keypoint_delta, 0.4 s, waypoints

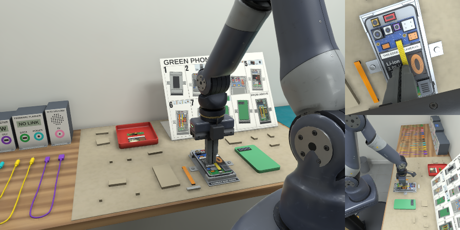R 99 393 719, 0 100 0, 97 0 26, 2. Base. Camera 427, -1 34 94, 100 3 0

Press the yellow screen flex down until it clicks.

R498495499497499500505499502 B500500500
